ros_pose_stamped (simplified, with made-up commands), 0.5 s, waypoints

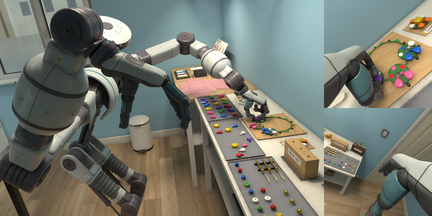R 476 -701 1300, 0 0 -100, 100 0 0, 119, tips 21 -14 152, 30 130 154, 6 130 155. L 854 145 883, -1 0 -100, -100 1 1, 6, tips 24 -38 134, 27 -73 136, 9 -55 79. Camera 611 -1231 1546, -19 91 -37, 98 15 -13
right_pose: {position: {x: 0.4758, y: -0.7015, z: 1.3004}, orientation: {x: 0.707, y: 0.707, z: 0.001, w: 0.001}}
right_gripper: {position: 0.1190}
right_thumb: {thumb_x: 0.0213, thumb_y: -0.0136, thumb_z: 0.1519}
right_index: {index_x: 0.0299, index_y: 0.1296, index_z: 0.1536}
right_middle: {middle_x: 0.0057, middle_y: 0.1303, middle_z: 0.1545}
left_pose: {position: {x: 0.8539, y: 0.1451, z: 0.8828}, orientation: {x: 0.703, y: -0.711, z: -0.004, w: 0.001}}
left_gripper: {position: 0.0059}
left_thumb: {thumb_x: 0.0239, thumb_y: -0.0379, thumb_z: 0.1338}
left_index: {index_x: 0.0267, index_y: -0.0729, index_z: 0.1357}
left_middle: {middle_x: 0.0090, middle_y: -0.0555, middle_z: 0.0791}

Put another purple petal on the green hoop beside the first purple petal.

right_pose: {position: {x: 0.4753, y: -0.7025, z: 1.2996}, orientation: {x: 0.707, y: 0.707, z: 0.001, w: 0.001}}
right_thumb: {thumb_x: 0.0212, thumb_y: -0.0135, thumb_z: 0.1519}
right_index: {index_x: 0.0300, index_y: 0.1295, index_z: 0.1536}
right_middle: {middle_x: 0.0057, middle_y: 0.1302, middle_z: 0.1545}
left_pose: {position: {x: 0.8533, y: 0.1435, z: 0.8784}, orientation: {x: 0.705, y: -0.709, z: -0.002, w: 0.000}}
left_gripper: {position: 0.0000}
left_thumb: {thumb_x: 0.0247, thumb_y: -0.0453, thumb_z: 0.1307}
left_index: {index_x: 0.0281, index_y: -0.0664, index_z: 0.1326}
left_middle: {middle_x: 0.0090, middle_y: -0.0555, middle_z: 0.0797}
